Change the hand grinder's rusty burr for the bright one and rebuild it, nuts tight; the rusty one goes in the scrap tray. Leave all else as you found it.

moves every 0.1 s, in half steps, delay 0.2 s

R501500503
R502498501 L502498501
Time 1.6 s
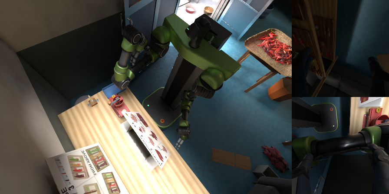C565 R504688411500600500424500435126t500425646i512574647m488574647e471713381 L604831289497588452576533556126t500575645i512426647m488426647e617789388

R502492501e500494500 L502492501e500494500
R502484501e500486500 L501484503e500486500
R501476503e500478500 L501476503e500476500
R501468503e499470502 L499468502e500468500
R501460503e500462500 L500460500e501460498
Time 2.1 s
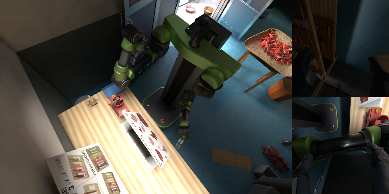C565 R504686411500600500424500435126t500425646i512574647m488574647e471711381 L604829290497588452576533556126t500575645i512426647m488426647e617787388

R501452503e500454500 L500452500e501452498
R501444503e500446500 L502444501e501448498
R503436503e500438500 L502436501e499446497
R504432501e498434499 L502430501e499446497
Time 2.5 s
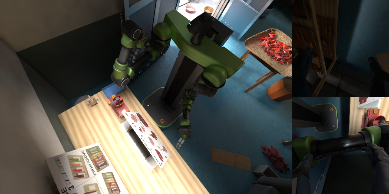C565 R504679411500600500424500435126t500425646i512574647m488574647e471704381 L604822289497588452576533556126t500575645i512426647m488426647e617780388

R502436501e500438500 L502436501e499446497
R502442501e500444500 L500442500e501446498
R501444503e500446500 L500444500e501446498
R501446503e500448500 L499446502e500444500
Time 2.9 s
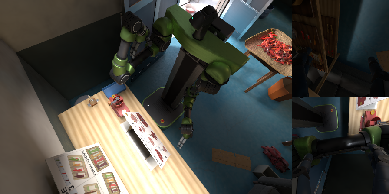C565 R504668411500600500424500435126t500425646i512574647m488574647e471694381 L604811289497588452576533556126t500575645i512426647m488426647e617771388

R501442503e500444500 L501442503e500444500
R501444503e500446500 L501444503e500444500
R501442503e500444500 L502442501e500444500
R502446501e500448500 L502444501e500444500
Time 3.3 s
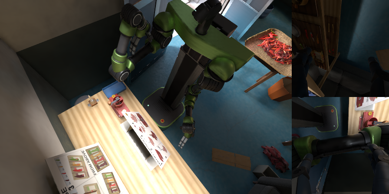C565 R504659411500600500424500435126t500425646i512574647m488574647e471685381 L604802290497588452576533556126t500575645i512426647m488426647e617762388

R502444501e500446500 L502442501e501444498
R504444501e500446500 L502444501e500444500
R503442503e500442500 L502442501e501444498
R503442503e500444500 L500444500e501444498
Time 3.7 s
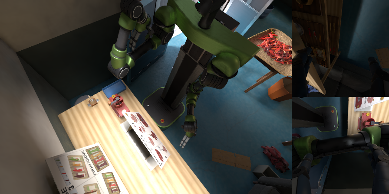C565 R504650411500600500424500435126t500425646i512574647m488574647e471676381 L604793289497588452576533556126t500575645i512426647m488426647e617753388

R501444503e500446500 L499444502e501444498
R501446503e500448500 L499446502e500444500
R501442503e500446500 L501442503e500444500
R501442503e500444500 L502442501e500444500
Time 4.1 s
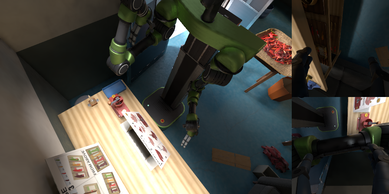C565 R504641411500600500424500435126t500425646i512574647m488574647e471667381 L604784289497588452576533556126t500575645i512426647m488426647e617744388

R501442503e500444500 L502442501e500444500
R502442501e500444500 L502442501e501444498
R502444501e500446500 L502442501e501444498
R502444501e500446500 L501444503e500444500
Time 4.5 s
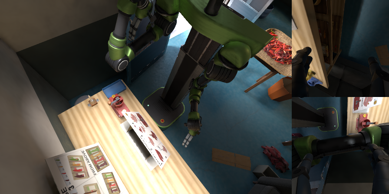C565 R504632411500600500424500435126t500425646i512574647m488574647e471657381 L604775289497588452576533556126t500575645i512426647m488426647e617735388

R503444503e500446500 L501442503e501444498
R503444503e500446500 L501444503e500444500
R503444503e500444500 L502442501e501444498
R501442503e500444500 L502442501e501444498
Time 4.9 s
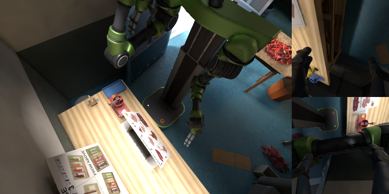C565 R504623411500600500424500435126t500425646i512574647m488574647e471648381 L604766290497588452576533556126t500575645i512426647m488426647e617726388

R501442503e500444500 L502442501e501444498
R501442503e500444500 L500444500e501444498
R501444503e500446500 L499444502e501444498
R504446501e500448500 L501446503e500444500
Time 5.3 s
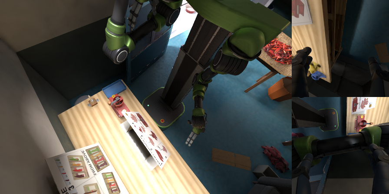C565 R504614411500600500424500435126t500425646i512574647m488574647e471639381 L604757289497588452576533556126t500575645i512426647m488426647e617717388

R504446501e500448500 L501444503e500444500
R504444501e500446500 L502444501e500444500
R501442503e500444500 L502442501e501444498
R501440503e499442502 L502442501e501444498
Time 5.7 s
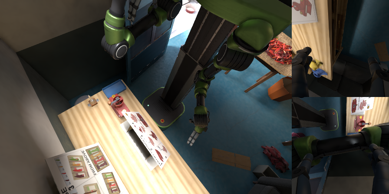C565 R504605411500600500424500435126t500425646i512574647m488574647e471630381 L604748290497588452576533556126t500575645i512426647m488426647e617708388

R501442503e499444502 L502442501e501444498
R501444503e500446500 L501444503e501444498
R503448503e500450500 L501448503e500444500
R503454503e502456501 L501454503e500444500
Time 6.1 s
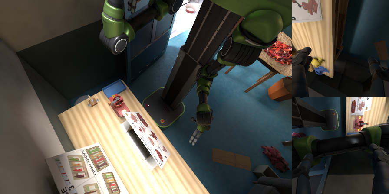C565 R504596411500600500424500435126t500425646i512574647m488574647e471621381 L604739289497588452576533556126t500575645i512426647m488426647e617699388

R503462503e502464501 L502462501e500450500
R501470503 L502470501e500462500
R501480503 L502478501e500478500
hold
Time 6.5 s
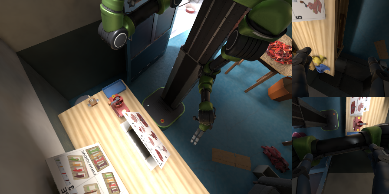C565 R504589411500600500424500435126t500425646i512574647m488574647e471615381 L604732289497588452576533556126t500575645i512426647m488426647e617690388

hold
L501496503
hold
hold
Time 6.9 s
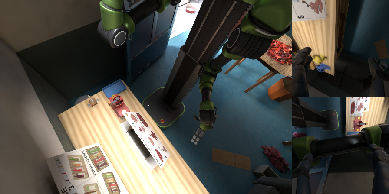C565 R504588411500600500424500435126t500425646i512574647m488574647e471614381 L604731289497588452576533556126t500575645i512426647m488426647e617689388

hold
B506494497
B516484493
B527473489
B535466485
R474504505 B540461483
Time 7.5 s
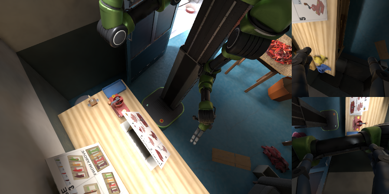C565 R501587412499600500423500436126t500425646i512574647m488574647e462614384 L599731289495588452576534555126t500575645i512426647m488426647e608689388

B541460482
B538462484
B531470487
B521480491
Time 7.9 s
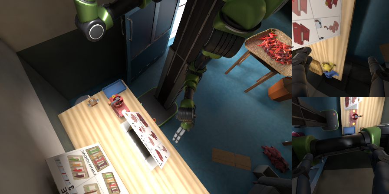C565 R472588419501600500420501440126t500425646i512574647m488574647e437614392 L566731292494588452579533551126t500575645i512426647m488426647e583689389

B509491496
hold
hold
hold
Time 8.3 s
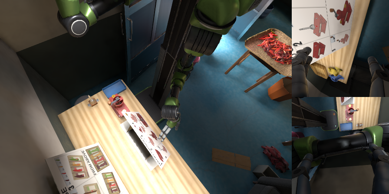C565 R463588423500600500419500442126t500425646i512574647m488574647e430613394 L553731293493588452580533550126t500575645i512426647m488426647e575689391

hold
hold
hold
hold
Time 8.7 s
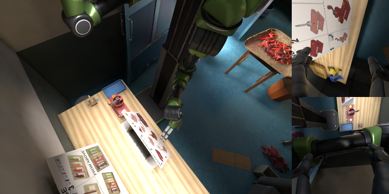C565 R466588422500600500419500442126t500425646i512574647m488574647e429614395 L555731293493588453580533550126t500575645i512426647m488426647e576689390

hold
hold
hold
hold
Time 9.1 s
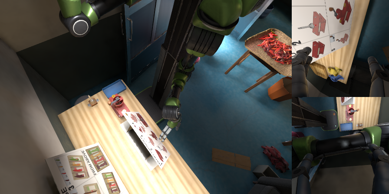C565 R464588423500600500419500442126t500425646i512574647m488574647e429613395 L554731293493588453580533550126t500575645i512426647m488426647e575689390

hold
hold
R498516501523498467500t500507500i500493500m500493500 L484474485494508505500t500492500i500508500m500508500
R498532499543496434500t500512500i500488500m500488500 L466452469489516509500t500488500i500512500m500512500
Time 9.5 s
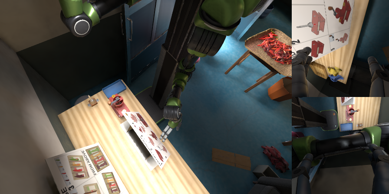C565 R465588422500600500419500442126t500425646i512574647m488574647e429613395 L555731293493588453580533550126t500575645i512426647m488426647e576689390

R495546494560494406500t500511500i500489500m500489500 L450436458488522513500t500489500i500511500m500511500
R489552488564494392500t500511499i500490499m500490499 L442436457489528515500t500489500i500511500m500511500
R486556483564496388500t500511500i500489500m500489500 L436438462491532514500t500489500i500511500m500511500
R487560481561500383500t500511500i500489500m500489500 L434442469491536514500t500489500i500511500m500511500
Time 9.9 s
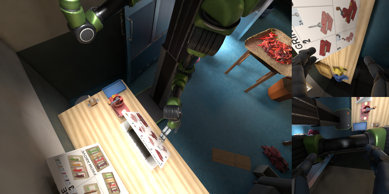C565 R465593422534591522427541445107t500437646i512561647m488561647e434639401 L549724288485585449582539541108t500563646i512438647m488438647e574690386

R489564480557504382500t500512500i500488500m500488500 L432442475492540512500t500489500i500511500m500511500
R492568479555510381500t500511500i500489500m500489500 L429444480493544510500t500489500i500511500m500511500
R492574477553516382500t500511500i500489500m500489500 L427446484495548511500t500489500i500511500m500511500
R492578472552520384500t500511500i500488500m500488500 L424452487495550509500t500489500i500511500m500511500
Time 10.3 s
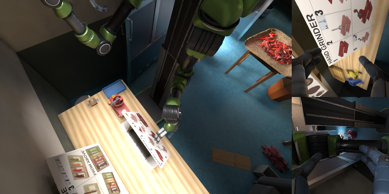C565 R463601419580540546473591468079t500451646i512548647m488548647e453672418 L537715283469581451585547523081t500549646i512452647m488452647e572692380

R492584470553526389500t500512500i500488500m500488500 L423456493498552508500t500489500i500512500m500512500
R495588469554532391500t500512500i500488500m500488500 L421460499498554506500t500495499i500504499m500504499
R499590468556536398500t500506499i500496499m500496499 L423464506498558506500t500480495i500515497m500515497
R501592469559540403500t500520494i500484496m500484496 L426468511499560504500t500494499i500504499m500504499
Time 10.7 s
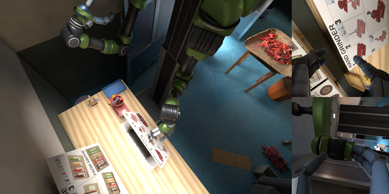C565 R462612415588470537534594495052t500465646i512534647m488534647e483690440 L524707281452578460586551497054t500536646i512465647m488465647e569693372

R504592468563542410500t500505499i500496499m500496499 L426474515499562502500t500481495i500516497m500516497
R504594466566542415500t500517495i500487497m500486497 L429478520500564500500t500507502i500497501m500497501
R503596463569542425500t500493503i500504502m500504502 L432484523500564500500
R503596461573540432500 L435488526501566498500i500492502m500492502
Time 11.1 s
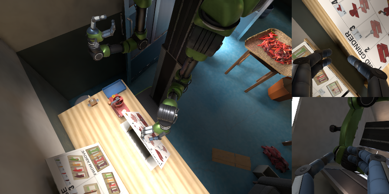C565 R461625408561421501579561508028t500479643i512523645m488523645e513692462 L511702283441578478580552469027t500521642i512477645m488477645e566693365

R504596459576538442500 L439492529501566498500
R505596456578536449500 L441496530501568498500
R506598454580532458500 L446502534501568496500
R506596452582528464500 L450504533501568496500
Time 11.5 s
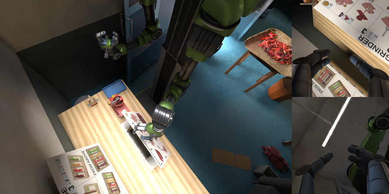C565 R460640400523413457597524505036t500473646i512526647m488526647e534683480 L501700288438578501564551443045t500532645i512470647m488469647e562693359

R509596450583522473500 L456508535501568496500
R509594449584516480500 L460510536501568496500
R512592447582508485500 L462514534501568496500
R513590445582502492500 L467516534501568496500
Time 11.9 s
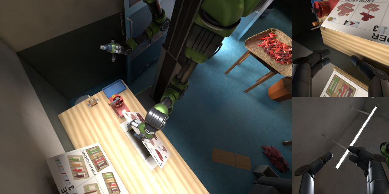C565 R460657391498439421600504495037t500472646i512527647m488527647e543675491 L493701294445580525539551423046t500532645i512469647m488469647e558692354

R518590443581496495500 L469516532501566496500
R517586445579494501500 L474516530502562499500
R520576450570490505500 L478514525502554499500
R521564458558486507500 L483512520502546501500
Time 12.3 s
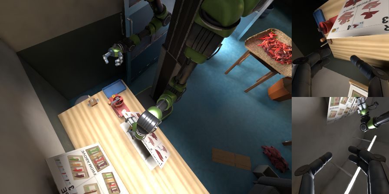C565 R462672381495480402600500495037t500472646i512527647m488527647e542673496 L488704299460581544509551414046t500532645i512469647m488469647e554691350

R522556463550484509500e459520496 L486512519500540500500e485496487
R524558463553480512500 L488512517500540500500
R528570456562474517500 L487516521502546501500
R529576452571468522500 L486514519502550501500
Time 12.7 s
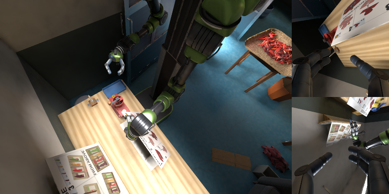C565 R465684374501512401600505502037t500472646i512527647m488527647e535675496 L485706303473580553486551415046t500532645i512469647m488469647e552690348

R525584451574466525500 L484516518501552502500
R520586456577466528500 L485516516501550502500
R512588462578466532500 L485516516501548504500
R503586470580466533500 L487514515501546504500
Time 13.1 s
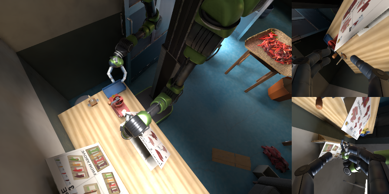C565 R469698366514549414597511522037t500472646i512527647m488527647e523684489 L483709306489580559463552423046t500532645i512469647m488469647e548690345

R493582475580468533500 L488514513501542504500
R486574479580472531500 L490512512501538504500
R478566483580476531500 L489510509501536504500
R473550485579482528500 L489508507501532504500
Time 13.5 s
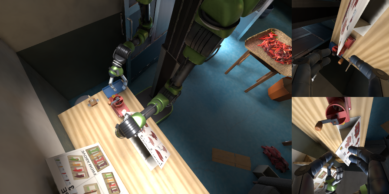C565 R469713362515583447588513545037t500472646i512527647m488527647e510691473 L481712308503579561444552435046t500532645i512469647m488469647e545689343

R469534484577486528500 L491508508501528504500
R475518486560490523500 L494506506501520504500
R486506491538494514500
R494500498
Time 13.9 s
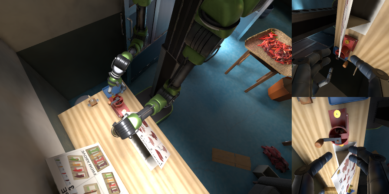C565 R464722360504599488582504558037t500472646i512527647m488527647e501693453 L479713309512579560432551447046t500532645i512469647m488469647e543688342

hold
hold
hold
hold
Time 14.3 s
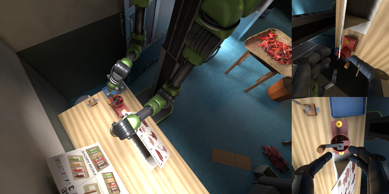C565 R463722359500600500580500559037t500472646i512527647m488527647e500693449 L479714309513579560430550449046t500532645i512469647m488469647e543688342

R500502500 L501502502t500499500i500501500m500501500
R502516499 L507516511t500491500i500509500m500509500
R505534497 L513530519t500498500i500502500m500502500
R506554495500502500500 L517542526t500491498i500507499m500507499
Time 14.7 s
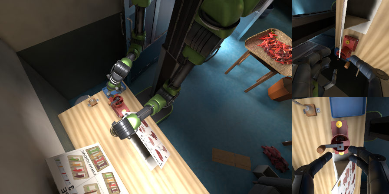C565 R463723359500600500580500559037t500472646i512527647m488527647e500693449 L479714309513579560430550449045t500531645i512470647m488470647e543688343

R506564494 L518544531t500495500i500505500m500505500
R506564495 L513544531t500496500
R503558497 L512540531t500500501i500501500m500501500
R502550501 L508536530t500492498i500506498m500506498
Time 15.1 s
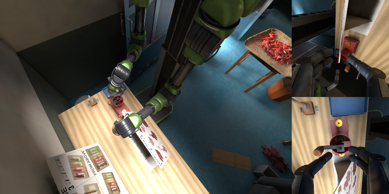C565 R463731358500600500581500559037t500472646i512527647m488527647e500693450 L481720313513579560430550449029t500523645i512477646m488477646e547690347

R502542501 L506532527t500498500i500502500m500502500
R501528502 L504522520t500494498i500505499m500505499
Lt500502501i500498501m500498501
Li500499501m500499501
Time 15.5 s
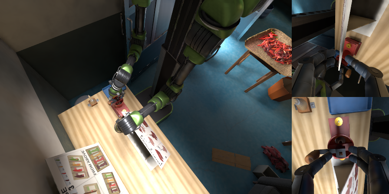C565 R463739357500600500581500559037t500472646i512527647m488527647e500693451 L482726317513579560430550449021t500519644i512481646m488481646e550691350

R501500502t500505500i500496500m500496500 Lt500499502i500502501m500502501
Rt500506500i500495500m500495500 Li500504500m500504500
Ri500495500m500495500 Lt500496500i500505500m500505500
Rt500506500i500495500m500495500 Lt500494500i500505500m500505500
